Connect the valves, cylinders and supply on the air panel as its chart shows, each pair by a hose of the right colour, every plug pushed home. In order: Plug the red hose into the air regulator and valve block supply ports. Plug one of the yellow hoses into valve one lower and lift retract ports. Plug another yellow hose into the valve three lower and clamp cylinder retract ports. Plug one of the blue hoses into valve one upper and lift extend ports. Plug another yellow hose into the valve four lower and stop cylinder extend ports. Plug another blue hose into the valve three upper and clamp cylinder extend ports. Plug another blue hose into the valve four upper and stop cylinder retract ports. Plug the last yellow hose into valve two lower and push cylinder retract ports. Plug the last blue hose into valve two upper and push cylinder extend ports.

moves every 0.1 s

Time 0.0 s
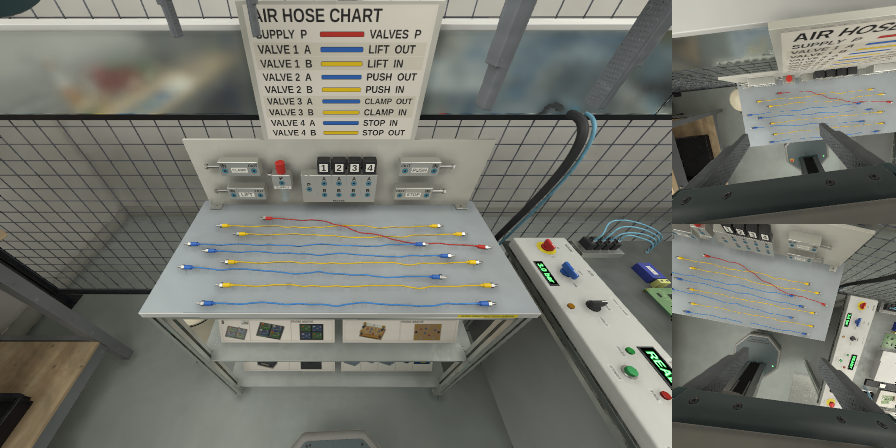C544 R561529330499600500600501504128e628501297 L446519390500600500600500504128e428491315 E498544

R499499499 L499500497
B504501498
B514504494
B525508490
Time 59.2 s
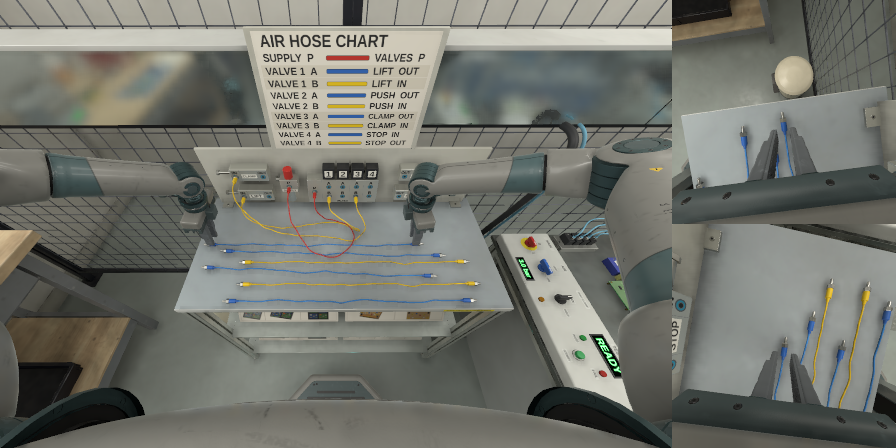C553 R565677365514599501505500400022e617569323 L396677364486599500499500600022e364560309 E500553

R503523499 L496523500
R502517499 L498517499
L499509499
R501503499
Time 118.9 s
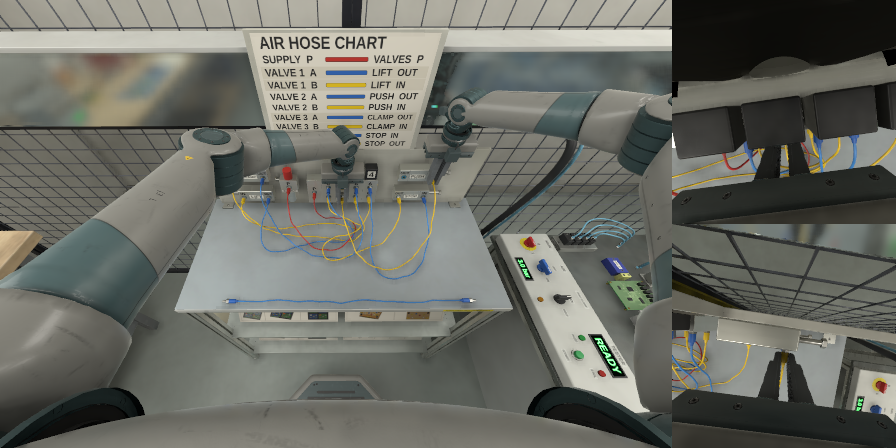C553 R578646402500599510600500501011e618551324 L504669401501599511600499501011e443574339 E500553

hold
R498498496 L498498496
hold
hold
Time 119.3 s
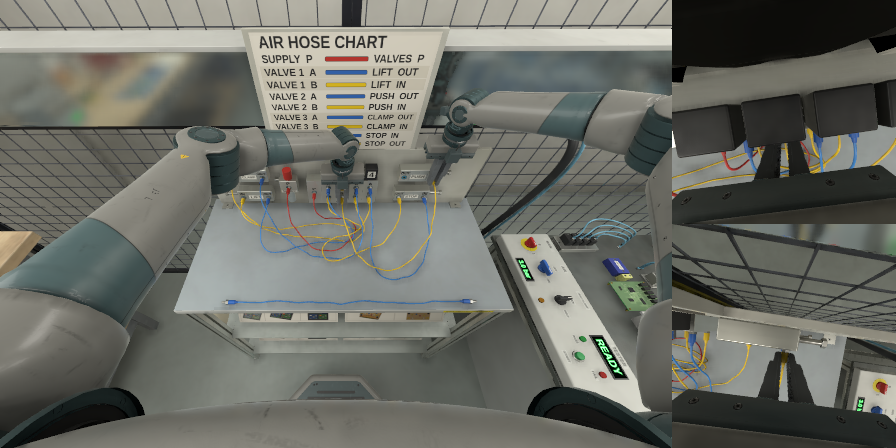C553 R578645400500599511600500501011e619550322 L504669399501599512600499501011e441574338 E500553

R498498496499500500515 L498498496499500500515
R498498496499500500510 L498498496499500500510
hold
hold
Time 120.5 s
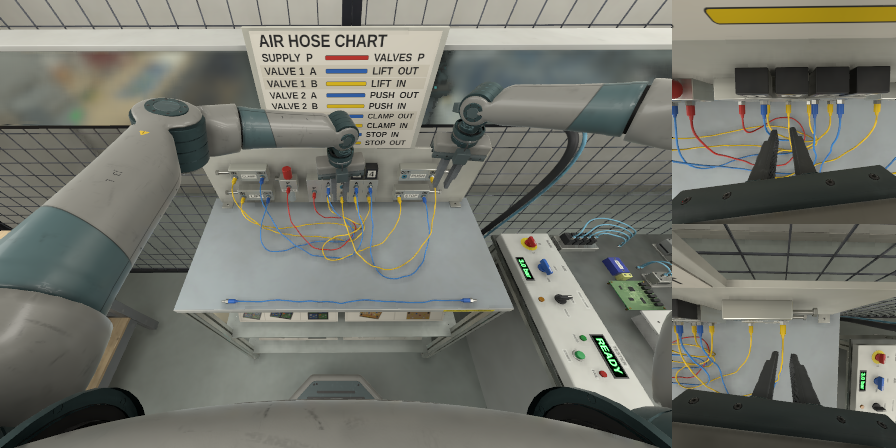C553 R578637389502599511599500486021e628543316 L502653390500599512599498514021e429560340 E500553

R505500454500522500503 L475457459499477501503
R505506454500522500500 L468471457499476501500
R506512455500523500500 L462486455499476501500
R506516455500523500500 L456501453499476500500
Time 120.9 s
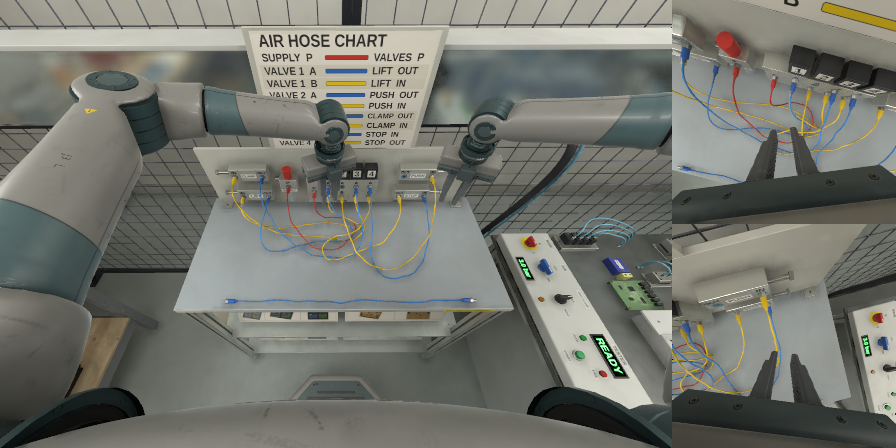C553 R580637374505599511592500461024e635542309 L493640377496599513592499540024e416552339 E500553

R506518455500523500504e514508486 L452511453499476500503e456503489
R506519455500523500500e511508488 L450517453499477500500
R506520455500523500500 L450519453499477501500
R507520455500522499500 L450520453499477501500
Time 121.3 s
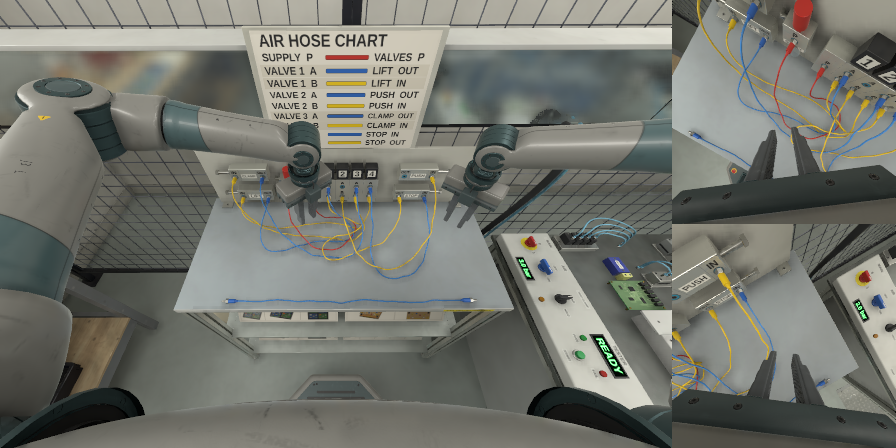C553 R583644359508599510578500438028e640545303 L478643362493599511578498563027e401553334 E500553

R507519455500522499504 L450520453499477501505
R507519456500522499500 L450520453499477501500
R506519456500523500500 L450519453500477501500e458513477
R506519456500523500500 L451520453500477500500e458514474
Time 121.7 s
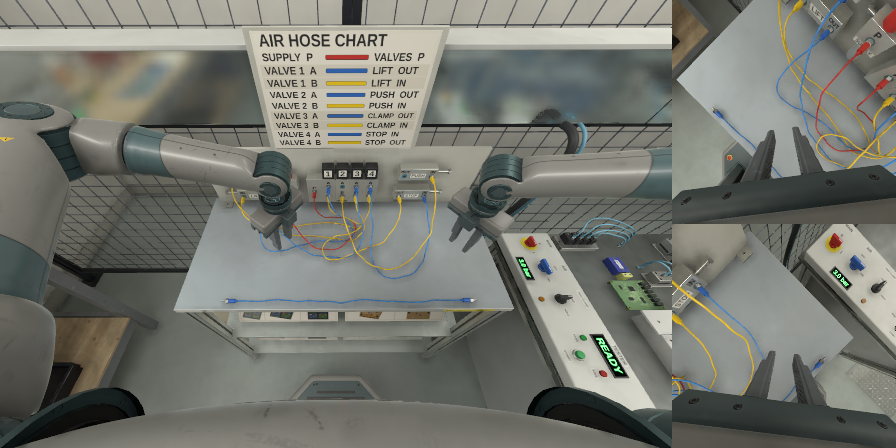C553 R586652343511599507557500418032e645550298 L459651344489599508555499583032e386558327 E500553

R506520455500523500504 L451519454500477500504e457514471
R507520455500523500500 L451520454499478500500e458517468
R507520456500523499500 L451520454499478501500e459517466
R507521458500522499500 L451521454499477501500e458514463
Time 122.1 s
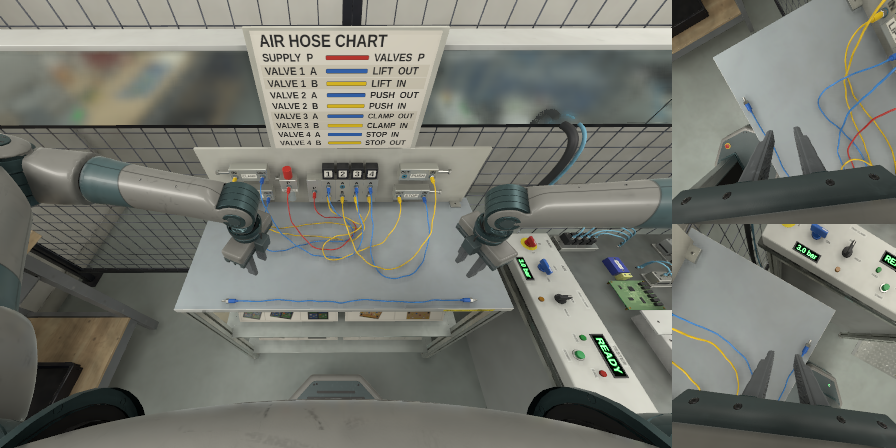C553 R588659328513599504532500405036e649555293 L443658329488599505531499595036e372563317 E500553

R507524462500522499503e509524483 L452523456499477501503e461514462
R509527470500520500500 L459527465499480501500e466524461
R509529479500517500500 L468531475500483501500e473537461
R508525489500513500500 L479528486500488501500e481537468
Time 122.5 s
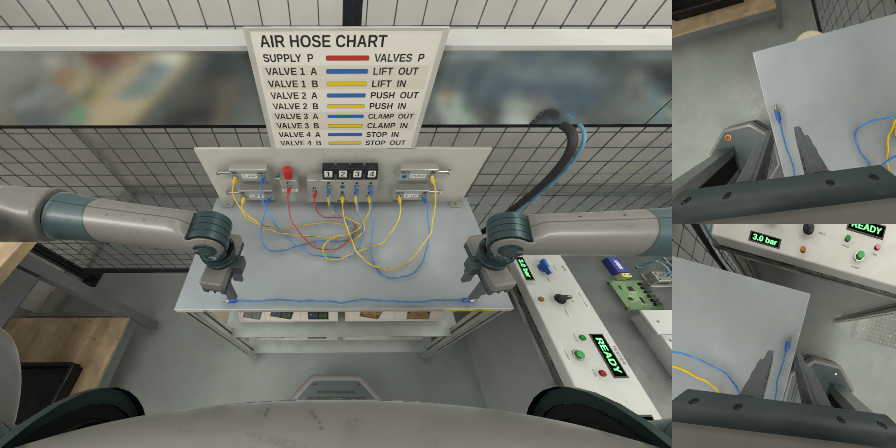C553 R591667318514599501511500401039e652563288 L430666318486599501510500600039e360571303 E500553

R506519495500508500500 L486522493500492500500e490527478
R503511498 L493512497500496500500e496515489
R501505499500502500500
hold
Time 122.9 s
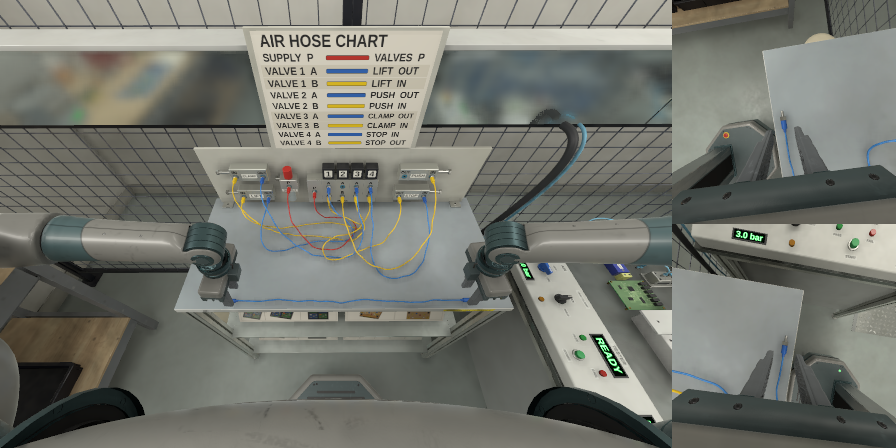C553 R593673317514599500502500400039e652565287 L425673315486599500500500600039e357578297 E500553

R500499499 L500500499
hold
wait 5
R500500499 L501500500
hold
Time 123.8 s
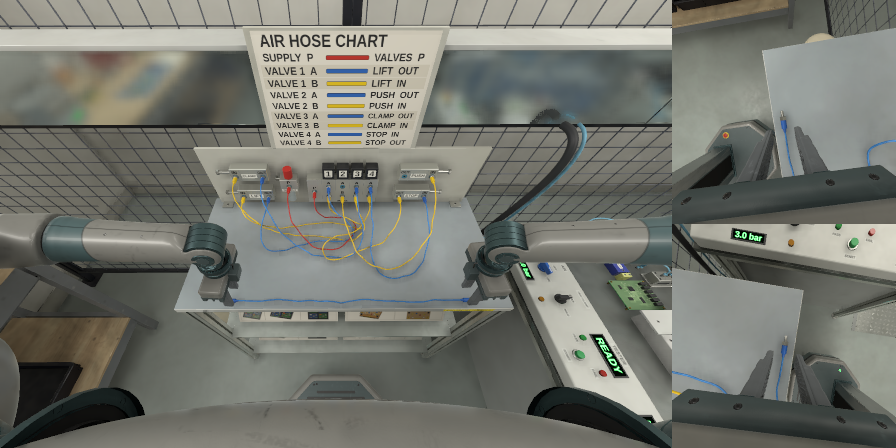C553 R593673317514599500501499400039e651565287 L426673316486599500500500600039e357578298 E500553

hold
R500499499 L500499499
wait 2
R501507499501500500489 L498507499500499500489
R502515499501500500483e498511500 L496515499500499500483
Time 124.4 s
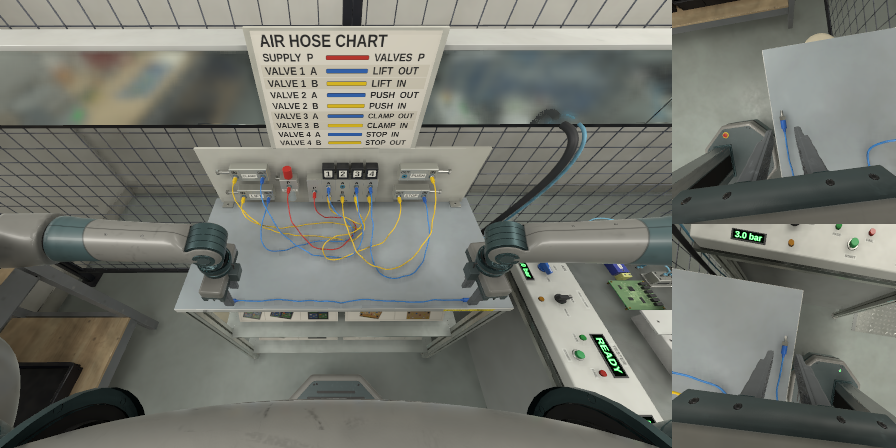C553 R593673317514599500501500400028e652565287 L426673316486599500500500600028e357579298 E500553

R503523499e497516500 L495524499
R503525500e496515502 L495526499
R502522499500501500500 L496523499501500500500
R502517499 L497517499
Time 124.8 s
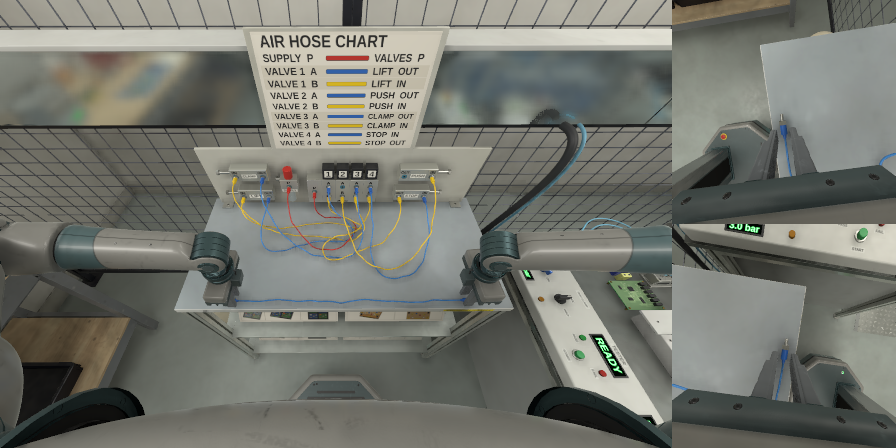C553 R594681317514599500501500400022e650570287 L424681316486599499499501600022e358583297 E500553

R501509499 L498510499
hold
hold
hold
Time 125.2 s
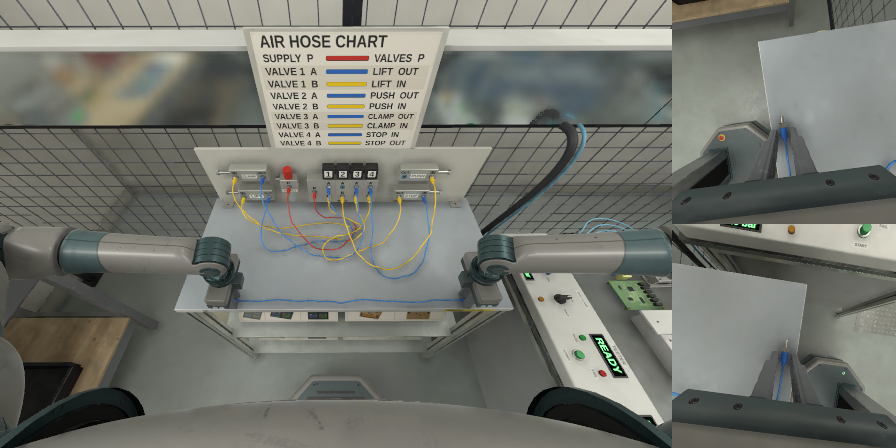C553 R594684317514599500500500400022e650572288 L424685316486599500499500600022e358584296 E500553

R500500499501500500478 L500499499500500500478
hold
hold
hold
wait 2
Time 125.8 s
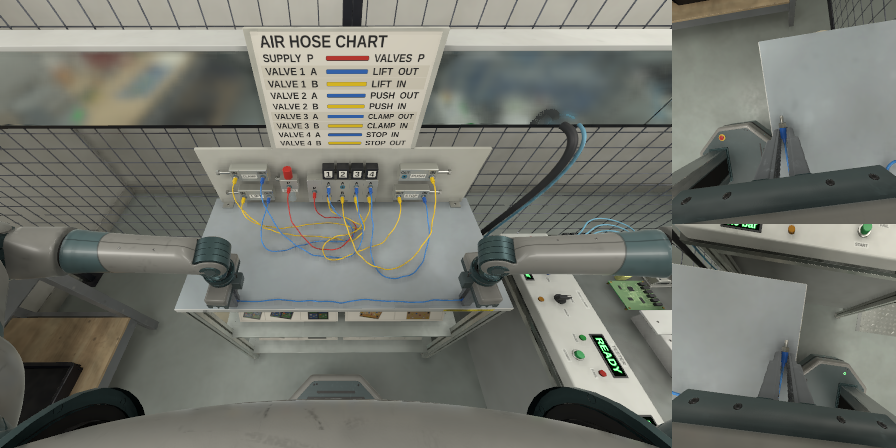C553 R594684317514599501500501400011e650572288 L424685316486599500499500600011e358584296 E500553

R498491500500498500500 L501491500500501500500
R496482502500496500500 L504482502500503500500
R491473509500491500500 L512473509500508500500
R486469517499486500500 L521469518500513500500
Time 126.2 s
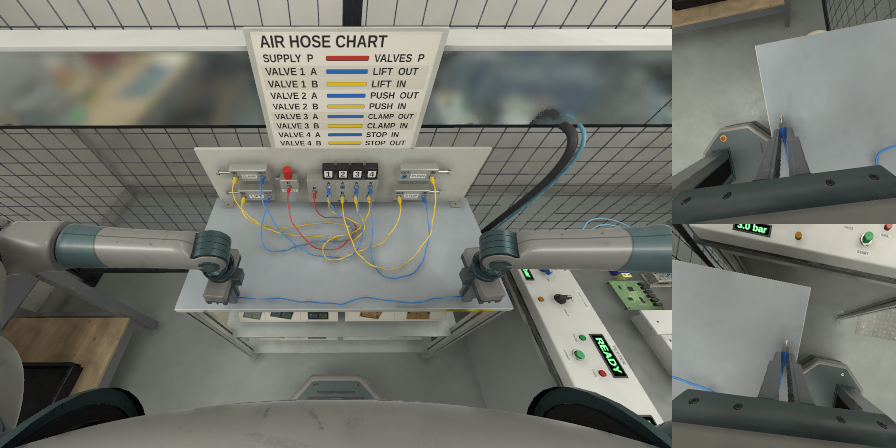C553 R593680318514599501505501400011e651570287 L425680317486599500503500600011e358582297 E500553

R482470526499482500500 L530469528500518500500
R479472533499479500500e485485528 L535472535500521500500e528485537
R478475537500478500500e482484530 L539475538500522500500e532485539
R477475538500477500500 L542477538501523500500e536485539
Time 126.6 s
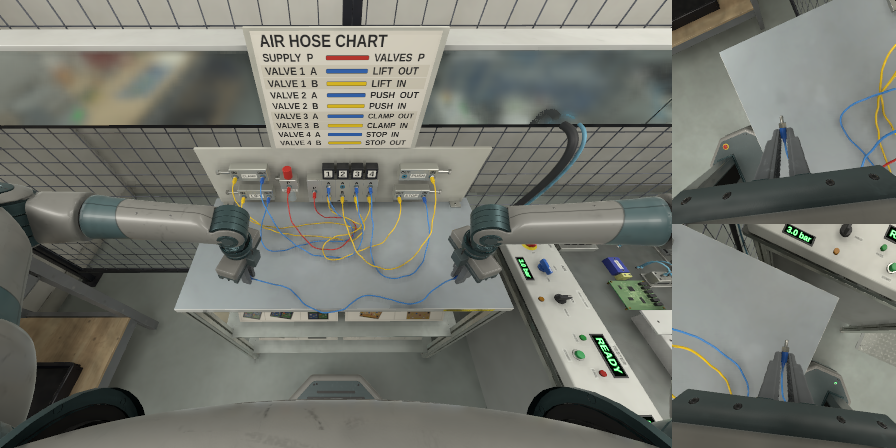C553 R586669330513599504531500405011e647565295 L438669329486599504528500596011e366577308 E500553

R477475537500477500500 L544480537501523500500
R477474536501477500500 L545481536501523499500
R478473536501478500500 L546483535501523499500
R478473537501478500500 L547484535501523499500
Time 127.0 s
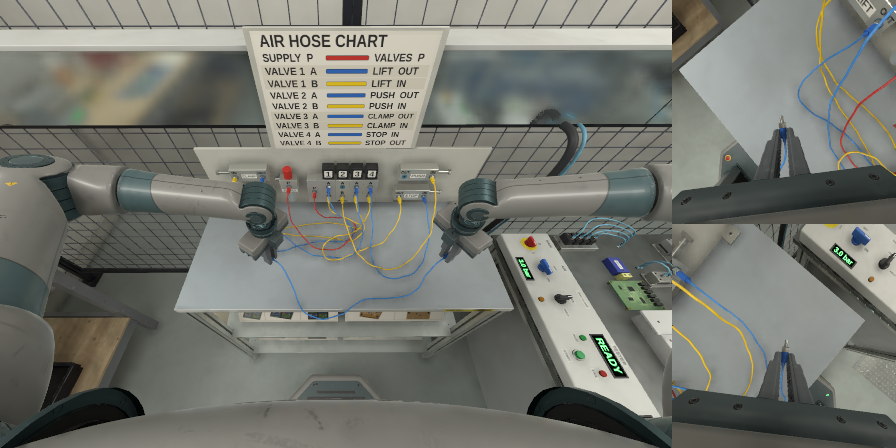C553 R578661342512599508555500416011e641560303 L453664342489599508553499585011e379574320 E500553

R478473537500477500500 L548484535501523500500e543489529
R478473536500477500500 L548484535501523500500e545486528
R477473536500477500500 L548484535501523500500
R477473536500477500500e479482522 L548484534501523499500
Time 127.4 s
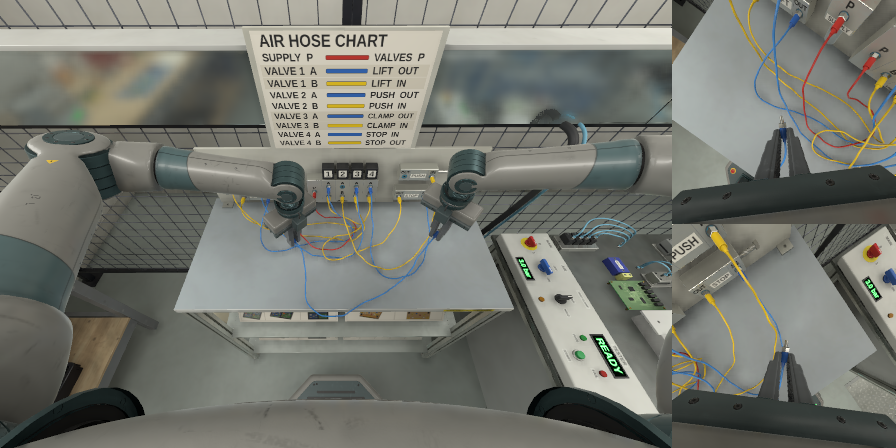C553 R571652355509599511575500434011e635554310 L469659354491599511574499567011e393569329 E500553

R477473536500477500500e479482520 L548484534501523499500
R477473537501477500500e476483521 L547484534501523499500
R478474537501477500500 L547485535501523500500
R479475537501478500500 L547485536501523499500
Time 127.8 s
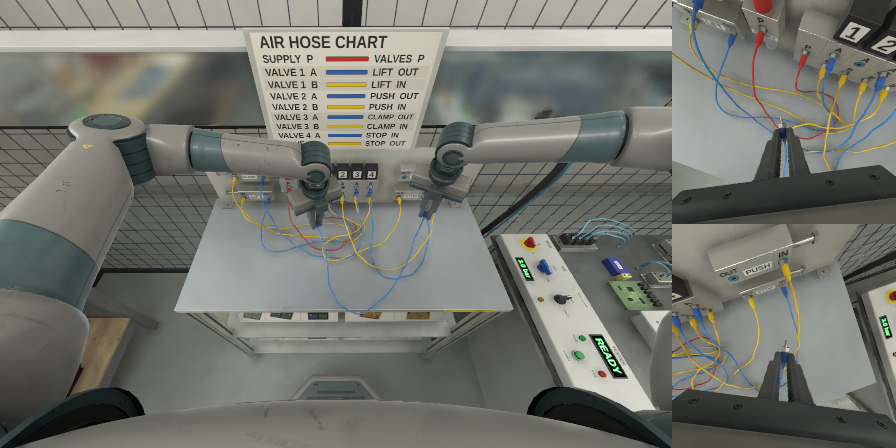C553 R563644368506599513590500457011e628549316 L486654366495599513589499545011e408566335 E500553

R481480539500478500500 L544487537501523499500
R483485541500477500500 L540490540501523499500
R485492543500477500500 L534494545501523499500
R487498544501478500500 L528499548501522500500
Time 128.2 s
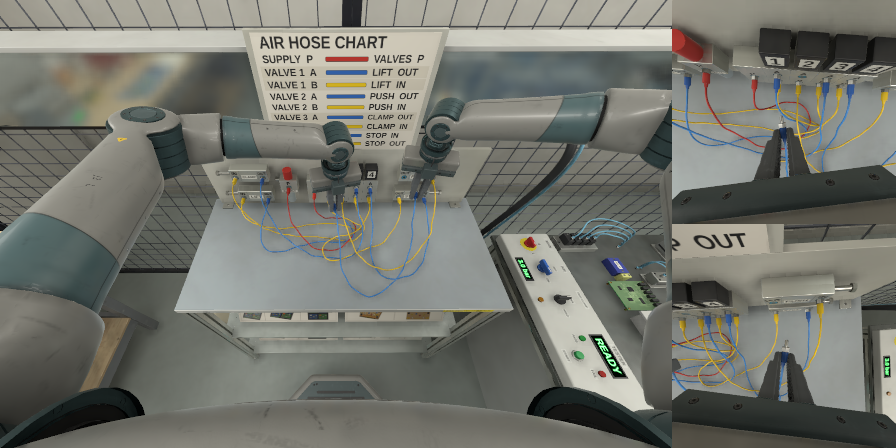C553 R558640382503599513598500482011e621547321 L499652380499599514598498519011e421565339 E500553

R490505541501480500500 L521505546501519500500
R493509536501484500500e475509516 L515511540501516499500
R495512525501489500500e480510512 L508513527501510499500e523510501
R497511515 L503513516
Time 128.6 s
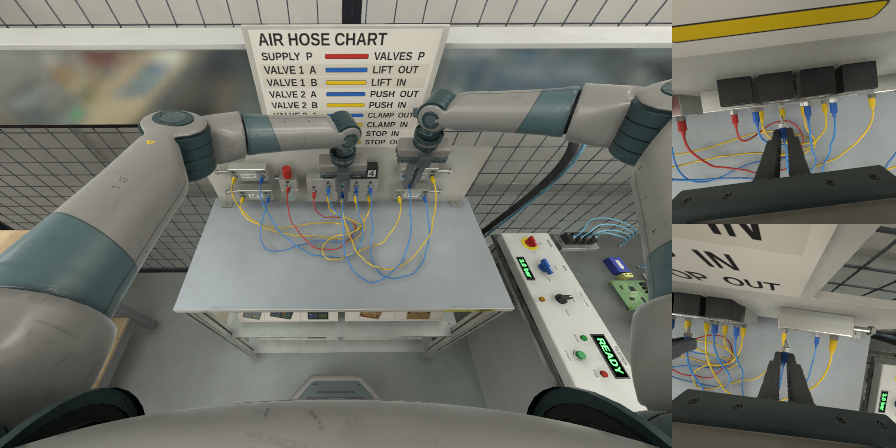C553 R556643393500599514600500499011e613549326 L504654392502599514600498502011e432567339 E500553

R498507505 L499507507502502500500
L499504501501501500500
hold
hold
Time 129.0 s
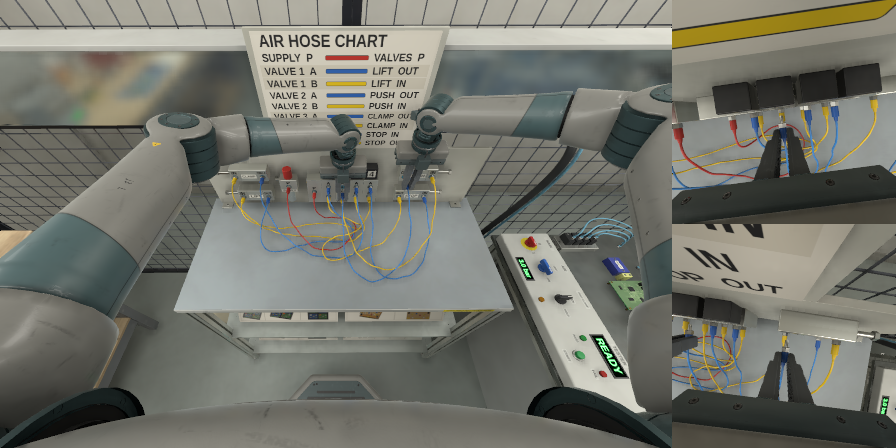C553 R556645394500599515600500500011e613550327 L504656394502599515600498501011e433568339 E500553

hold
hold
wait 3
L498498498
R498498499
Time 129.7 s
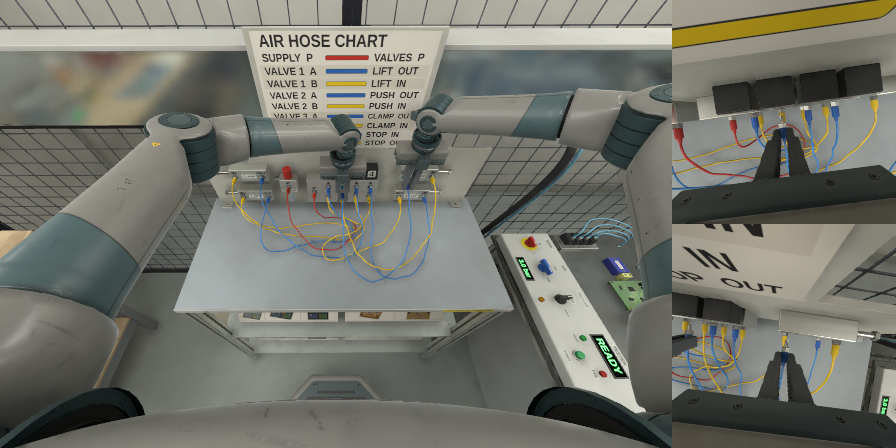C553 R556645394500599515600500500011e612551327 L504656394502599515600498501011e433568339 E500553

hold
hold
hold
hold
R499499501499499499500 L499499500499500500500
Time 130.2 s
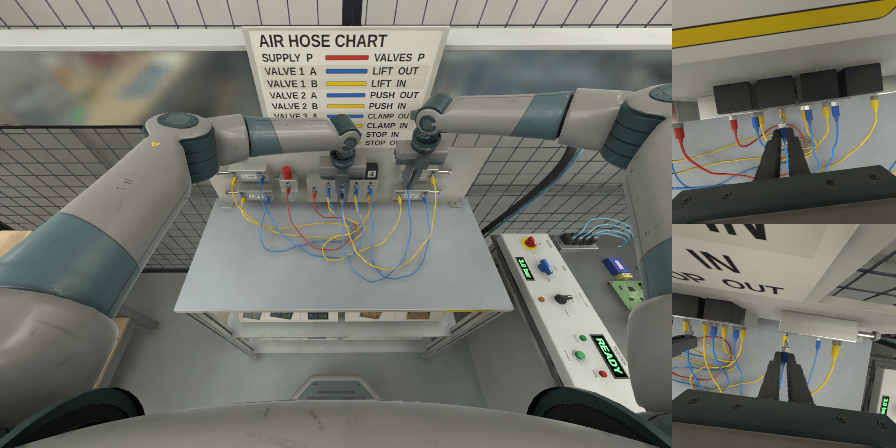C553 R555645395500599514600500500011e612550327 L504656394502599515600498501011e433568339 E500553

R499499503 L499500502498501500500
R498499506 L499500505
R498499508 L499500508
R499499510 L499499510
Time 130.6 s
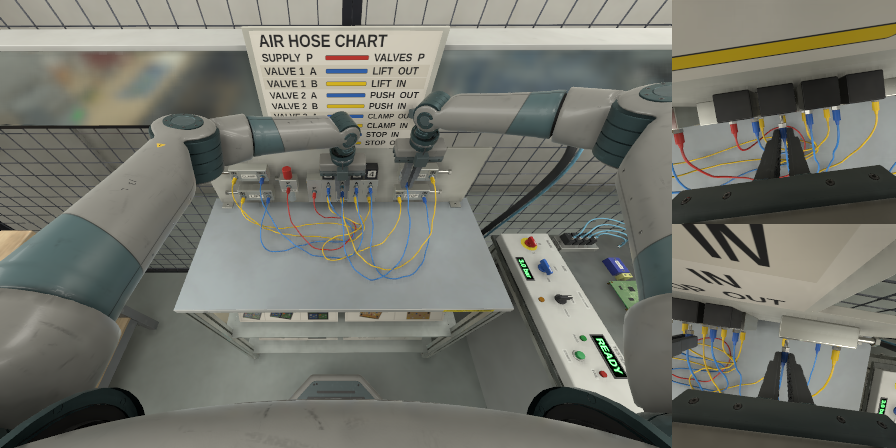C553 R555645397501599513600499501011e610551328 L504657396502599513600498500011e435568339 E500553

R499498512 L499498512
R499498516 L499498516
R498498520 L499498520
R499498518 L499498518
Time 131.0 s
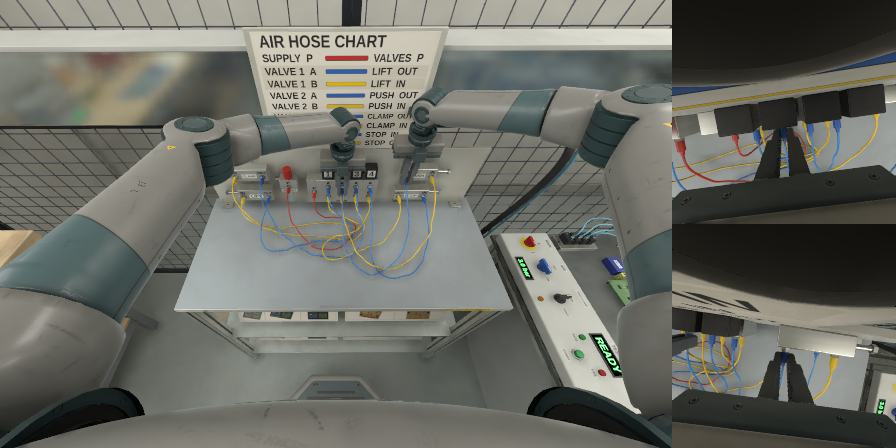C553 R555645402501599512600499501011e607552331 L504657401502599511600498500011e439570341 E500553

R499498514 L499499514
R499499507 L499499507
R499499503 L499499502
R499499499 L498499498
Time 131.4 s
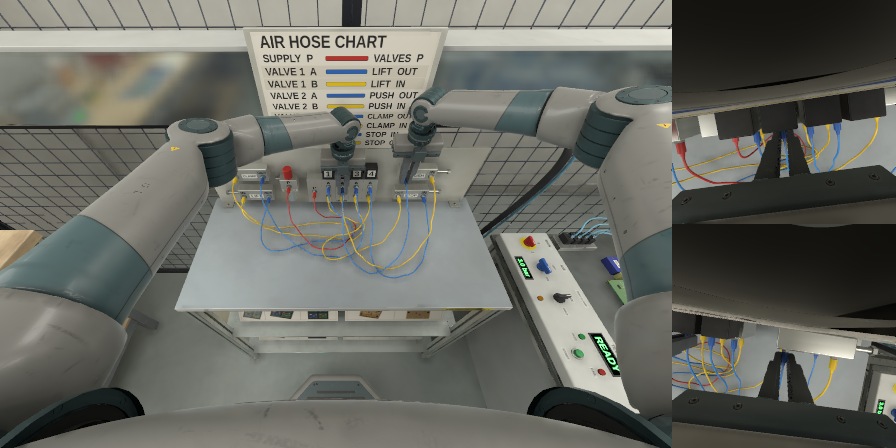C553 R555645402501599512600499501011e605553332 L504657402501599511600498500011e441570341 E500553

R499499496 L498499495
R499499496 L498499495
hold
hold
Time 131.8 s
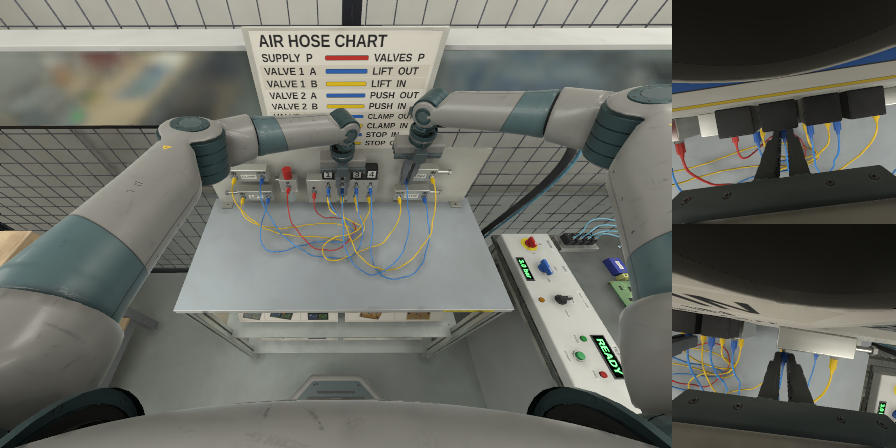C553 R555645400501599513600499501011e608552329 L504657400502599513600498500011e437569339 E500553

hold
R498498497500500500515 L498498496499499500515
R498498497500500500510 L498498496499499500510
R499498497
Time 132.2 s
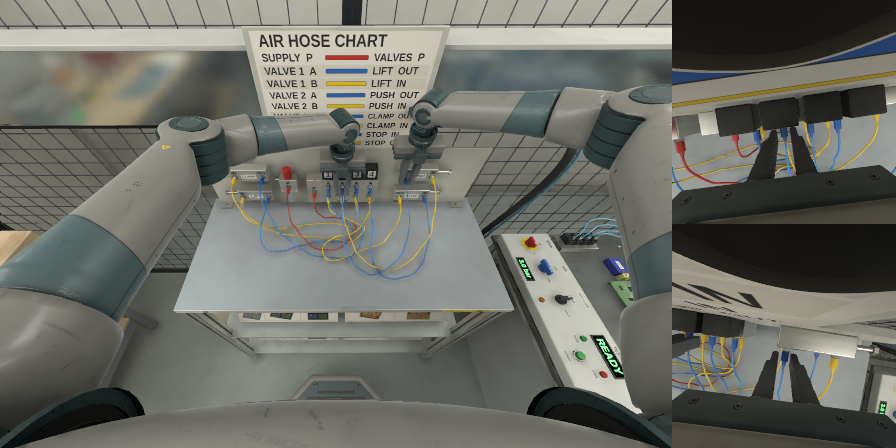C553 R555645400500599513600499501021e608552329 L504657399502599512600498501021e437569339 E500553

L499498498500500500500
R500497498 L499495496
R499494497 L499489492
R499489493e501493500 L494482483e486487502
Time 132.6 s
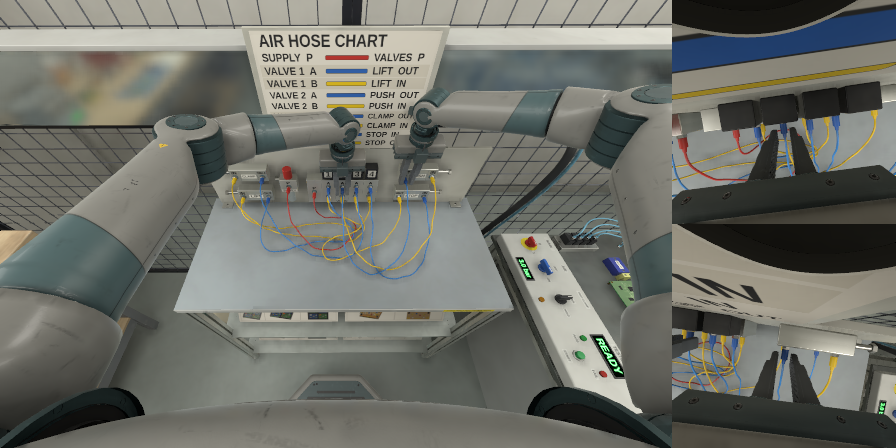C553 R555644399500599513600499501021e609552329 L504655398502599513600498501021e436569339 E500553

R499485489e503489498 L488478471
R500483483 L478478459
R501483477 L470481451500500500500
R504485472 L461486452500500500503
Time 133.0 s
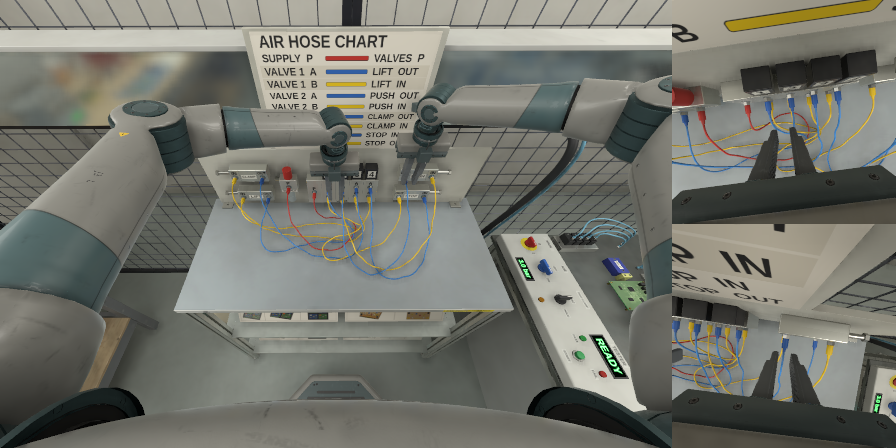C553 R556639394501599514600499501021e612548327 L497648385502599514600498501021e424563339 E500553

R506488467 L455489457
R509490465 L450492466499500501500
R511492463 L447493473e449493485
R515494464500500500504 L445494479499500501505e450491483
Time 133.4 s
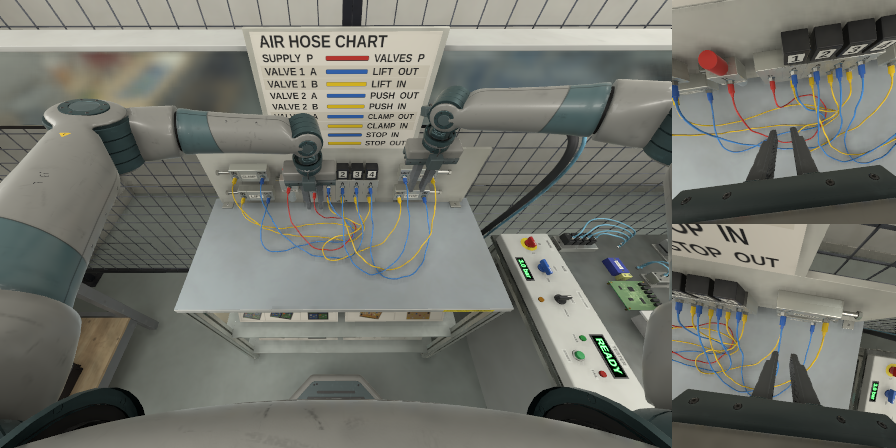C553 R559636383501599514600499501023e621545321 L481645374501599514600499501029e405560335 E500553

R518496466e523496482 L444494481
R520498469499500500504 L445495482499500500503
R522500473 L445495482
R524501475499500500504 L445495482500500501503
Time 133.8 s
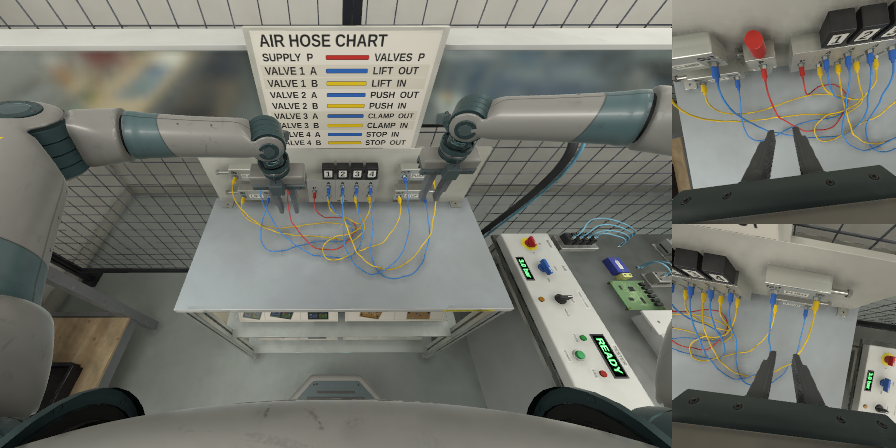C553 R566635373500599514600499501033e630544314 L462644369501599513600498500035e387557328 E500553

R525502477 L445495482
R526502477500500500504 L446494482500500501503e458494471
R526502477 L446494482e459493469
R526502477500500500503 L446494482499500500503e459494466
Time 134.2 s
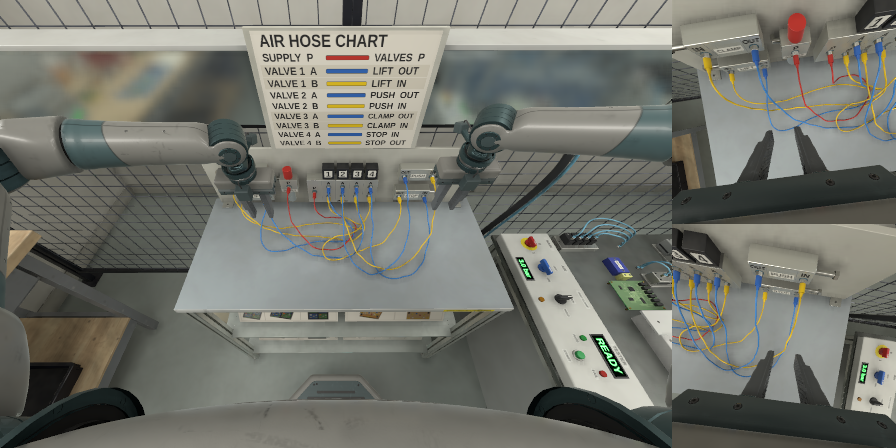C553 R575636366500599514600500501040e638544306 L444642363501599514600499500041e372555317 E500553

R526502477 L446495482e459496463
R525502478499500500504 L445495483500500500503e462496462
R525502478 L446495482
R524502479500500500503 L445495483500500501503
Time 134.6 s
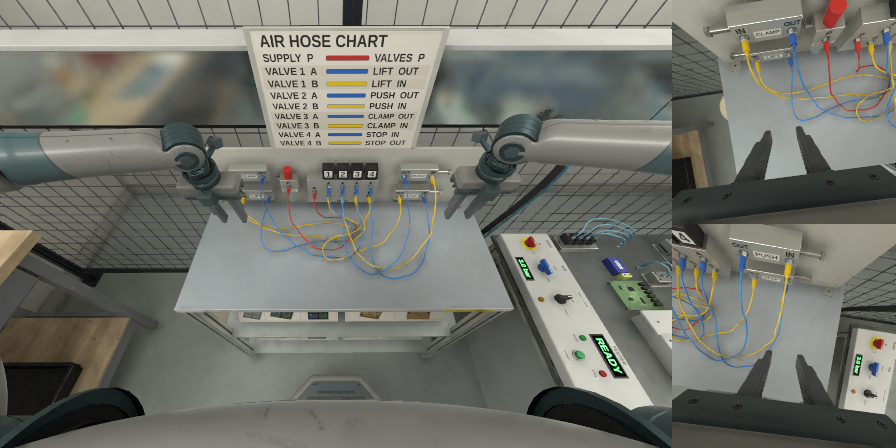C553 R584637359500599514600500501047e645545298 L426641358501599514600499500047e358554304 E500553

R523502480 L446495482
R520502483 L448495483
R517501485 L452495484
R513501489499500500503 L460496487500500501503
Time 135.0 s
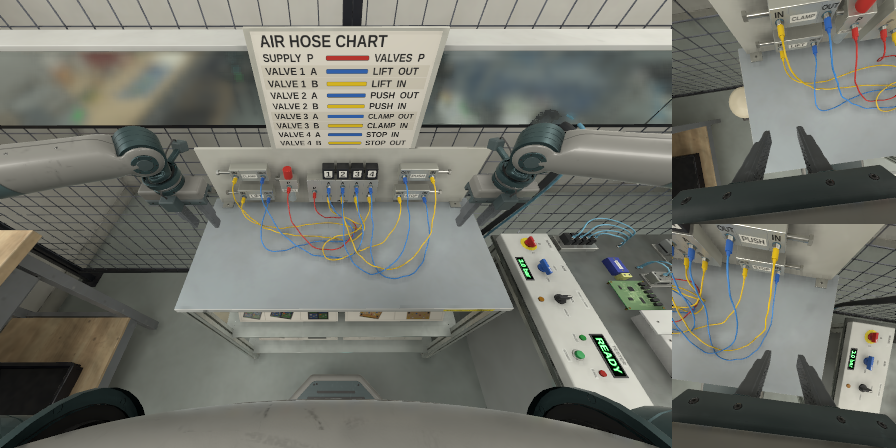C553 R591638354500599514600500501050e651547290 L409639353501599514600499500050e347553289 E500553

R509500492 L470497490
R505500495 L482498493
L491498496
hold
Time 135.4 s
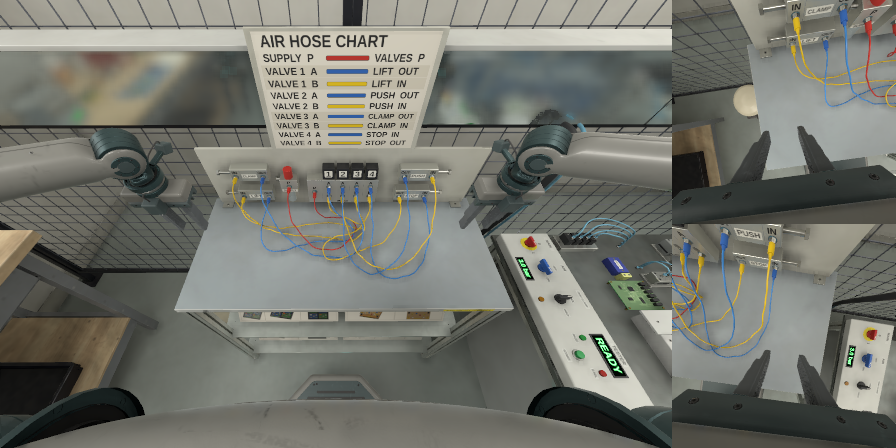C553 R592638352500599513600500501050e652547288 L403639351500599514600500500050e344553283 E500553

L499499499
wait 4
R501500499 L501500499
hold
hold
hold
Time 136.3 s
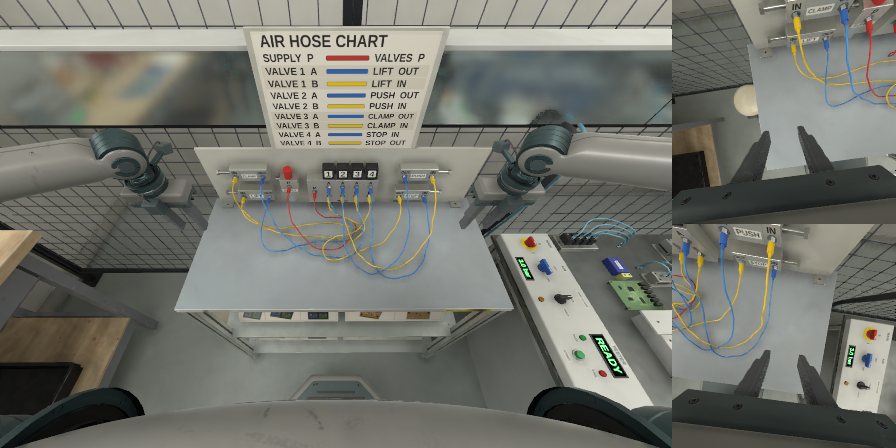C553 R593638352500599513600500501050e652547287 L402639351500599514600500500050e344553283 E500553

hold
hold
hold
hold
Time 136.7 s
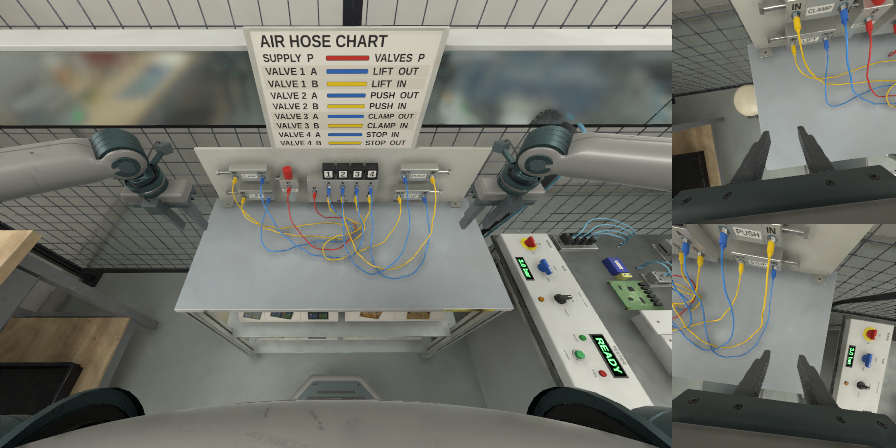C553 R593639352500599513600500501050e652547287 L402639351500599514600500500050e344553283 E500553

hold
hold
hold
hold
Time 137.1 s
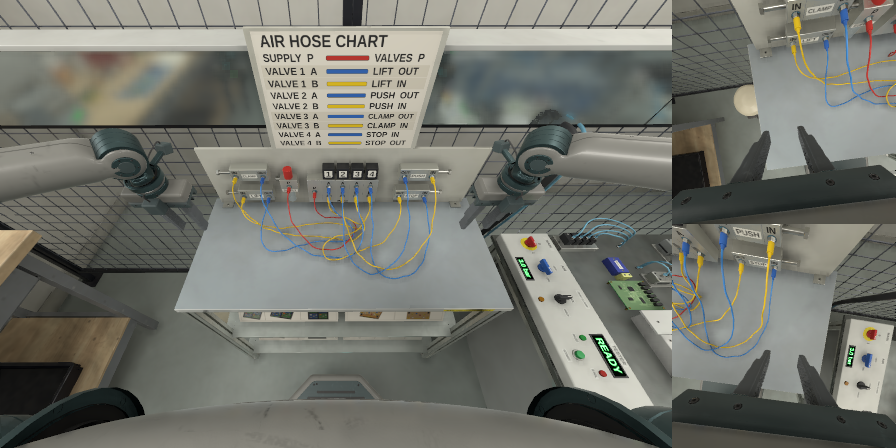C553 R593639352500599513600500501050e652547287 L402639351500599514600500500050e344553283 E500553

done
